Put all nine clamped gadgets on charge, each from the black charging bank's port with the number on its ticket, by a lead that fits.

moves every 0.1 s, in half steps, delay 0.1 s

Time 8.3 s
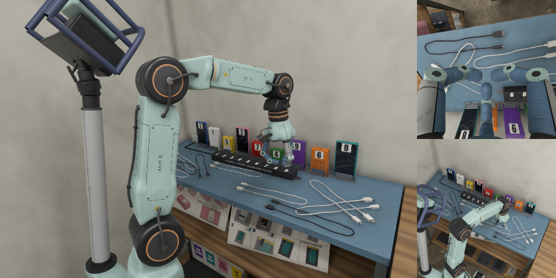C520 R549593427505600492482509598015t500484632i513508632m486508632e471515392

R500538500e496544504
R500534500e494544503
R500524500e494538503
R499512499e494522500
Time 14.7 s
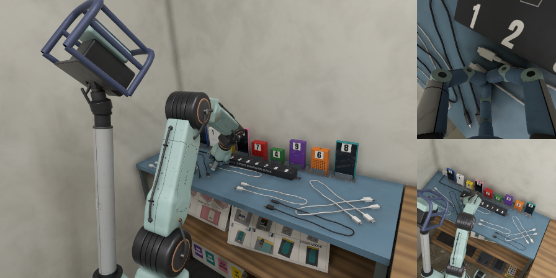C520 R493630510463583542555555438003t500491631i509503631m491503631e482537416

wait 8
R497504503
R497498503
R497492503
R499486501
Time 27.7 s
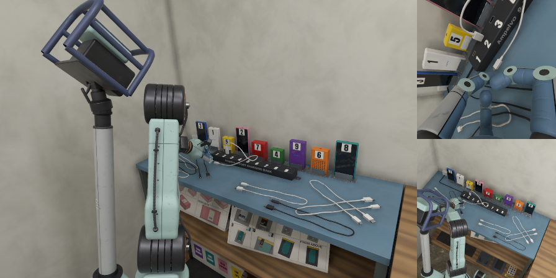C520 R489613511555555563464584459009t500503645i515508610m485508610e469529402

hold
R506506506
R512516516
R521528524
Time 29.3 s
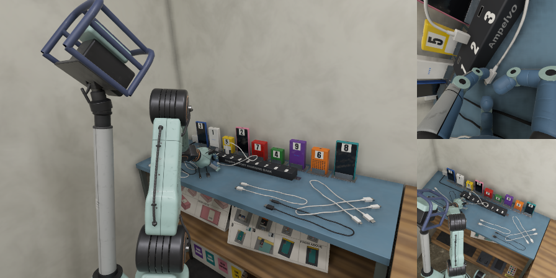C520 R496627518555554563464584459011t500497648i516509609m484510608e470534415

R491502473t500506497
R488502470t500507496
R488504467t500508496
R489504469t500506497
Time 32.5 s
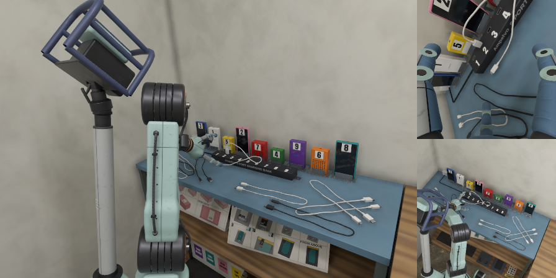C520 R491609504555555563464584459142t500418647i571541647m429541647e470527393

hold
hold
hold
hold
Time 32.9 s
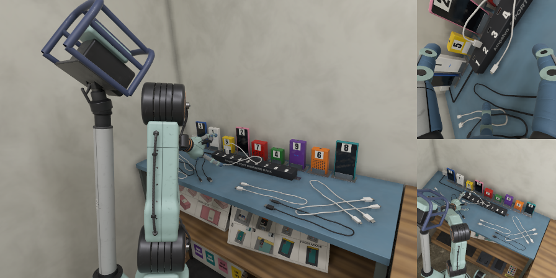C520 R491609504555555563464584459142t500418647i571541647m429541647e470527393

hold
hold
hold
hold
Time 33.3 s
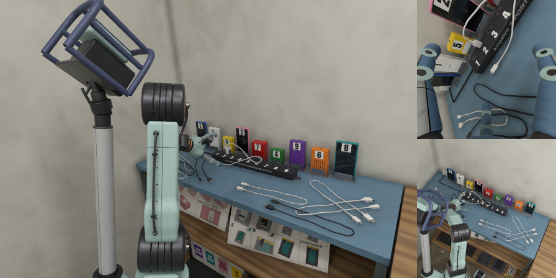C520 R491609504555555563464584459142t500418647i571541647m429541647e470527393

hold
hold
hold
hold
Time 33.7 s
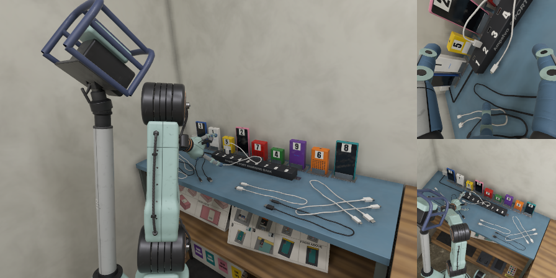C520 R491609504555555563464584459142t500418647i571541647m429541647e470527393

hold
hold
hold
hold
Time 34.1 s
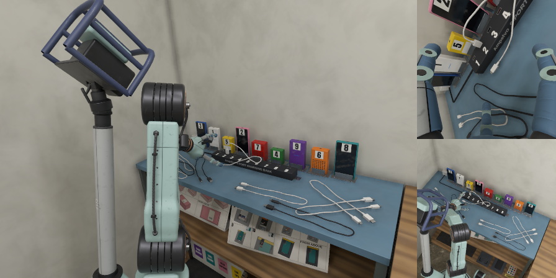C520 R491609504555555563464584459142t500418647i571541647m429541647e470527393

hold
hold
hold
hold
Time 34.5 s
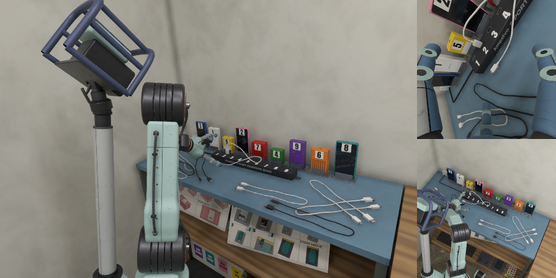C520 R491609504555555563464584459142t500418647i571541647m429541647e470527393

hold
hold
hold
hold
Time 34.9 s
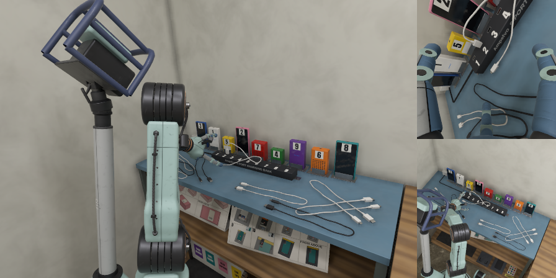C520 R491609504555555563464584459142t500418647i571541647m429541647e470527393

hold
R500500500489500508500
R500502500478500518500
R499500501471500525500
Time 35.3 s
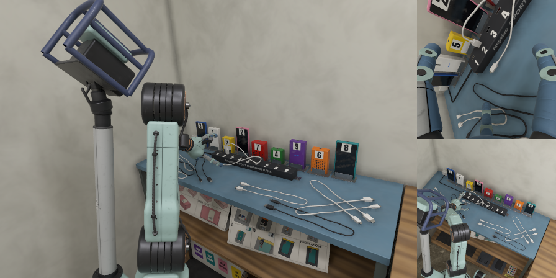C520 R491609504553560560461580454142t500418647i571541647m429541647e470527393

R499502501467500529500
R497502503463500533500
R497502503461500535500
R496504504460498536500
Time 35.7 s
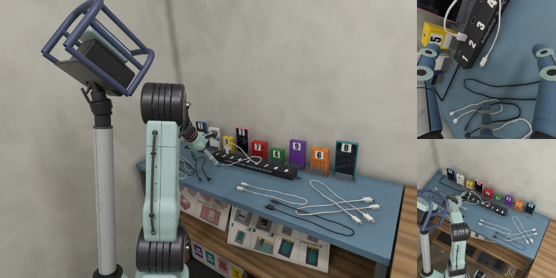C520 R490610504537583542445556438142t500418647i571541647m429541647e470528398

R496506504458498537500
R497506503458500537500
R497506503460500536500
R496506501463498533500
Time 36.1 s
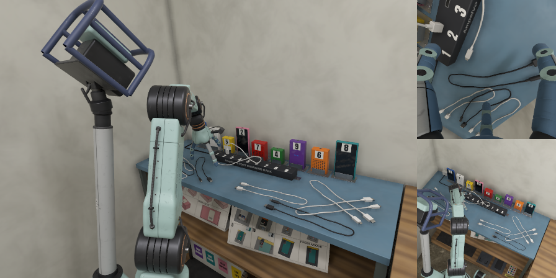C520 R489611504515597517436523427142t500418647i571541647m429541647e472532409

R497506503466498531500
R499506501470500526500
R499506501474500522500
R500502500484500512500
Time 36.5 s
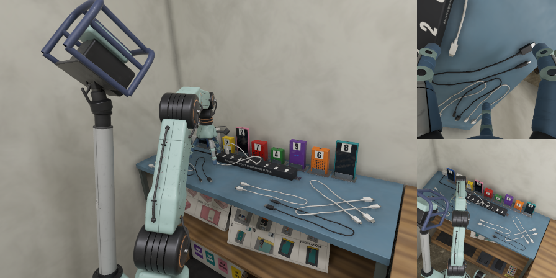C520 R488612503490599490436486425142t500418647i571541647m429541647e476542427

hold
R499500499
R500500500500500500500
R500500500
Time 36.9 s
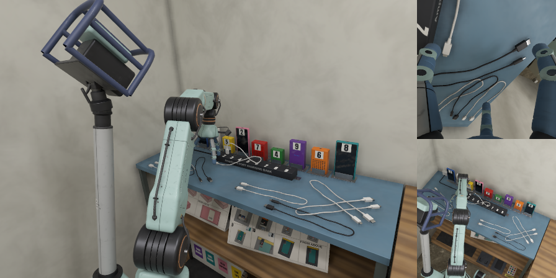C520 R487612503487598485436480426142t500418647i571541647m429541647e477543429

R500502500
R500512500
R501524499497500500500
R503532500
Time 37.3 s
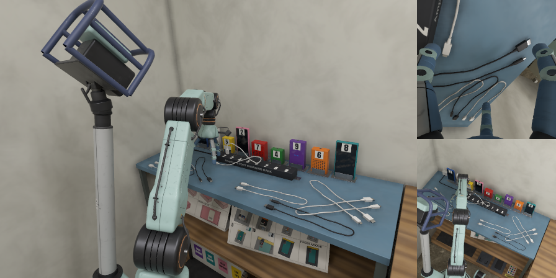C520 R487613503486598485436480426142t500418647i571541647m429541647e477543429

R503536500
R503532500500502500500
R501524499
R500518500
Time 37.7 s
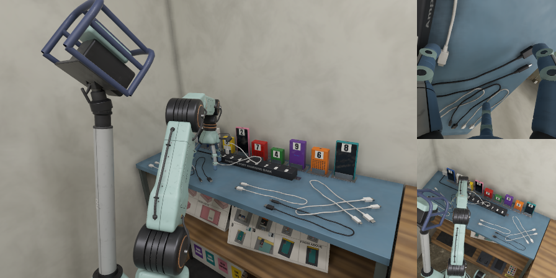C520 R488621503486598484436479426142t500418647i571541647m429541647e478545431

R500514497
R496508493
R492504486
R488502479
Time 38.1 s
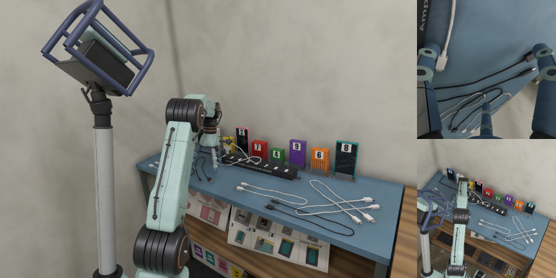C520 R487623502487598485436480426142t500416646i571541647m429541647e477543429

R485502473
R484502471t500503501
R484500471t500504501
R482500473
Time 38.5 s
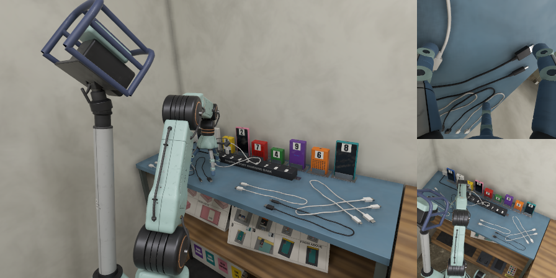C520 R484623497487598485436480426142t500416646i571541647m429541647e476540424

R482502473
R486502477t500503501
R490502481
R495502489t500503502
